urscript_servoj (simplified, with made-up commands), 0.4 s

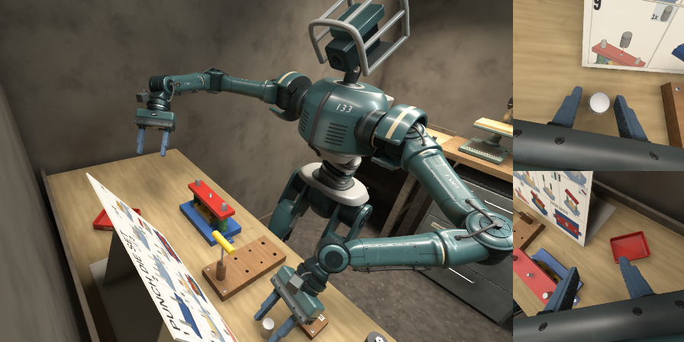R joints 90 60 -84 89 -76 59 -23, 579 -256 212, 41 48 -78, 76 -65 0, 58. L joints 65 60 -86 102 -137 45 51, 558 276 28, 63 -11 -77, -17 -99 1, 47. Torso joints 428. Base. Camera 832 463 594, -60 -62 -50, -76 64 11
right: servoj([1.5692, 1.0385, -1.4733, 1.5573, -1.3248, 1.0270, -0.3983])
right: rq_move(121)
left: servoj([1.1300, 1.0438, -1.5078, 1.7869, -2.3991, 0.7816, 0.8925])
left: rq_move(147)
set_torso([0.428])
set_base([0.000, 0.000, 0.0000])

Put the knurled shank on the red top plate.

left: servoj([1.1172, 1.0387, -1.5088, 1.7769, -2.4130, 0.7714, 0.8982])
set_base([0.000, 0.000, 0.0001])
